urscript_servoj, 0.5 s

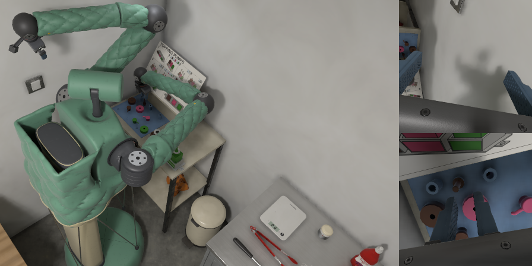R joints 87 -10 -106 88 -102 76 -79, 605 369 102, 16 0 -99, 0 -100 0, 23. L joints 134 -14 9 137 -149 -96 -158, 8 366 748, 23 51 -83, -12 86 50, 110. Torso joints 754. Base. Camera -418 -879 1713, 52 38 -76, 72 -68 15
servoj([1.5201, -0.1724, -1.8459, 1.5312, -1.7845, 1.3307, -1.3800]) # right
rq_move(203) # right
servoj([2.3331, -0.2435, 0.1574, 2.3845, -2.5967, -1.6734, -2.7609]) # left
rq_move(0) # left
set_torso([0.754])
set_base([0.000, 0.000, 0.0000])

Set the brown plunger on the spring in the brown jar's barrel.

servoj([1.5140, -0.2004, -1.8491, 1.4890, -1.7927, 1.3239, -1.3902]) # right
set_base([0.000, 0.000, 0.0006])
